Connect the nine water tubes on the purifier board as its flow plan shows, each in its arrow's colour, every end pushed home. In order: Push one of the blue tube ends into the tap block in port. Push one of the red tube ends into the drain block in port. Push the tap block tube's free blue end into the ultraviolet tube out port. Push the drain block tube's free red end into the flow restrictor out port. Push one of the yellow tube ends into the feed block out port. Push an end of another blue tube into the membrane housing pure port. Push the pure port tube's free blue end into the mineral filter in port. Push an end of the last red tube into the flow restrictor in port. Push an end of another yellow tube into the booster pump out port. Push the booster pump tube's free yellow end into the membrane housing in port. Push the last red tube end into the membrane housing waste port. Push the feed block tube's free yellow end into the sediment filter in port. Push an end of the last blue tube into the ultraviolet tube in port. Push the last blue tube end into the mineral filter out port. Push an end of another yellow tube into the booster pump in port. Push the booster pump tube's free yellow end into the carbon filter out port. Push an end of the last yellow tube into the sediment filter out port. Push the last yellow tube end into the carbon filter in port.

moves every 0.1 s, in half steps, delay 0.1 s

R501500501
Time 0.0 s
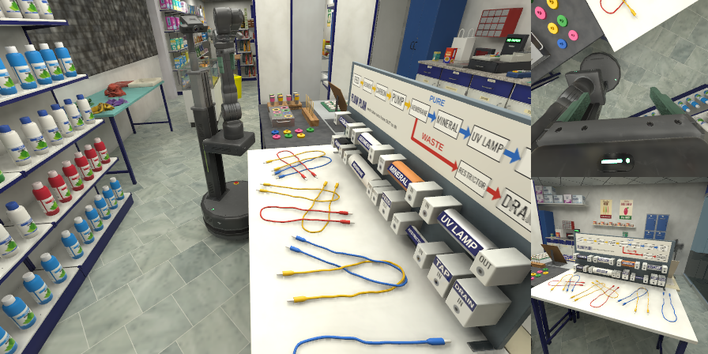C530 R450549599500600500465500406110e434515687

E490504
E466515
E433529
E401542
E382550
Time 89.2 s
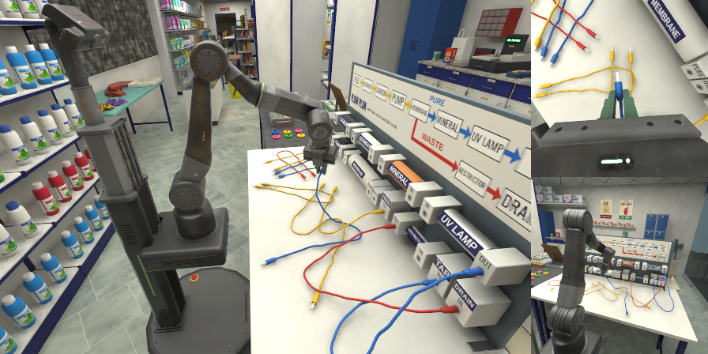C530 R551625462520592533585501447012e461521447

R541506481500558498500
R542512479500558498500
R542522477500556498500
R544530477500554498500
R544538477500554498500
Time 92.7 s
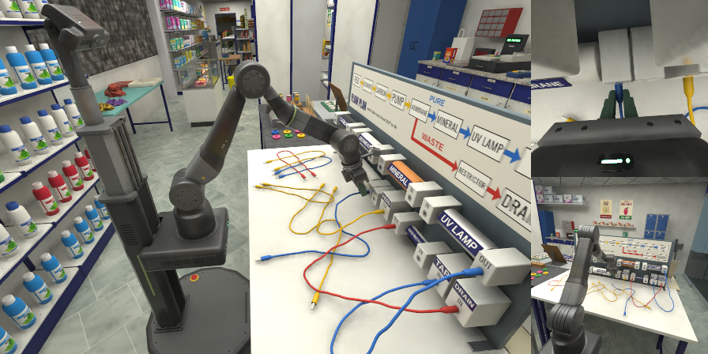C530 R587643452541591503506500400012e488535453

R492496497
hold
R492496497
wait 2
R490496497500500500516
hold
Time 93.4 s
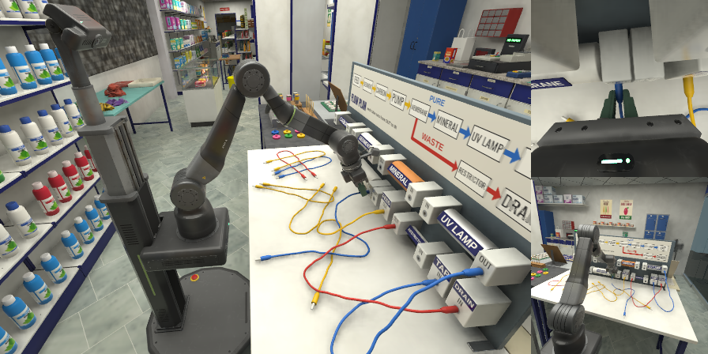C530 R587643452542590503506500400012e487535453

hold
hold
hold
hold
hold
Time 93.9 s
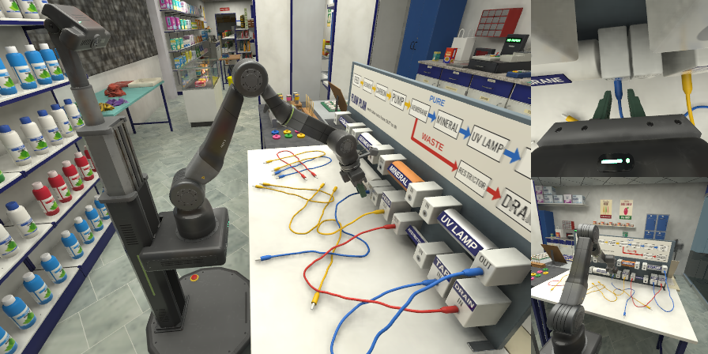C530 R586643452542591503506500400028e487534453

R486502499499500508500
R474506498499500514500
R480504499499498510500
hold
hold
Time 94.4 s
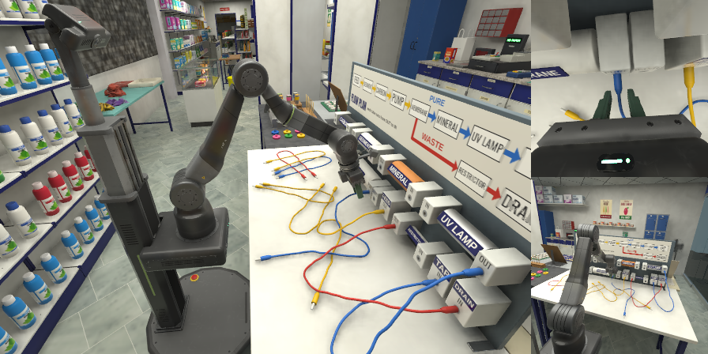C530 R583644452536593503507500400028e487534453

hold
R498498500500502500472
hold
hold
hold
hold
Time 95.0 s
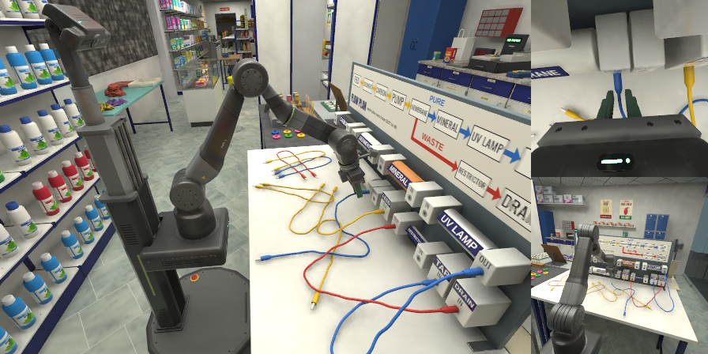C530 R583644452536593503506500400009e487534453

hold
R502498498
R506500498
R510500499
R512500499
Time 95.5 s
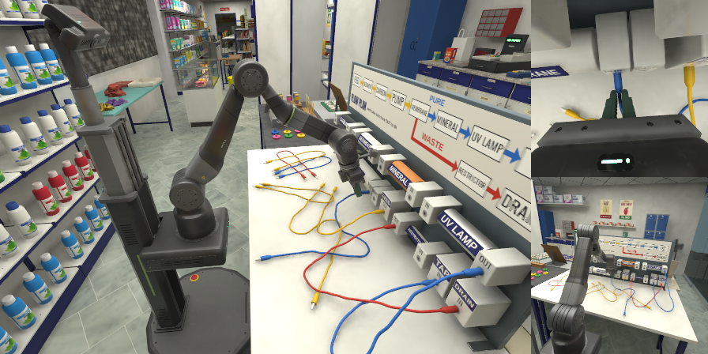C530 R583644452535594503506500400008e487535453

R516500501
R520500501
R522500502
R524500502
R526500502
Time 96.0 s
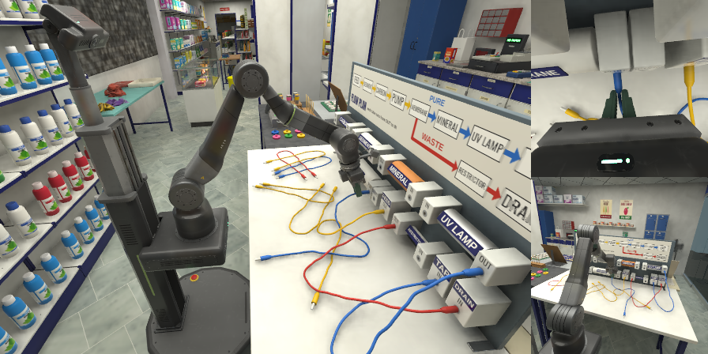C530 R583644452533594502506500400008e488535453

R528500502
R530500502
R532500502
hold
hold
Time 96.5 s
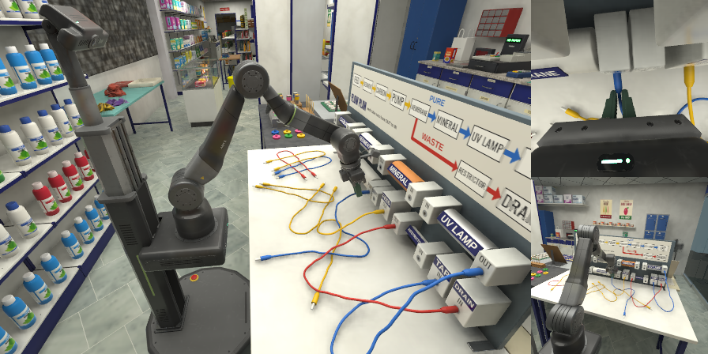C530 R583644452532595502506500400008e489536453

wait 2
R524500502
R514500501
R506500500
R500500500
R498500500
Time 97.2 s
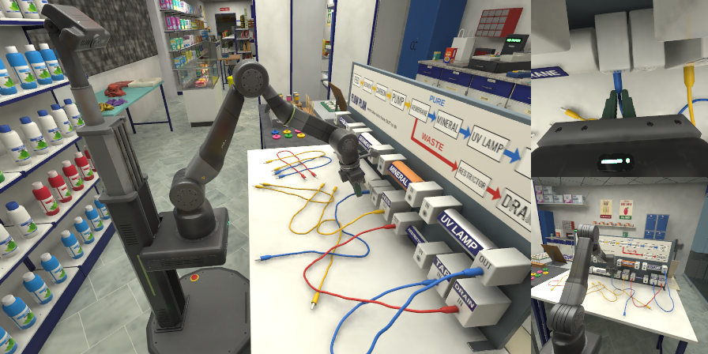C530 R583644452535594502506500400008e487534453

hold
hold
hold
R500498500500500500522
hold
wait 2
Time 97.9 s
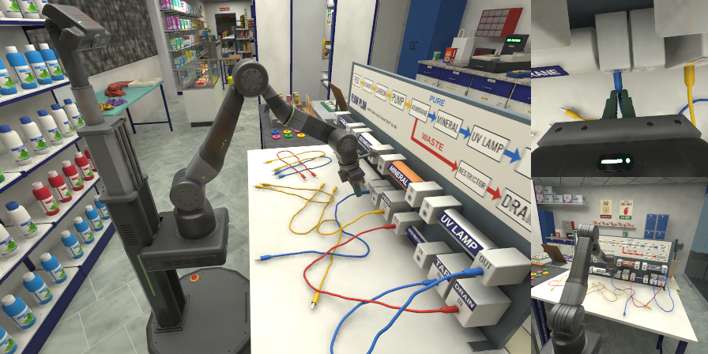C530 R583644452535593502506500400007e487534453

hold
hold
R492488497
R484466497
R480454499
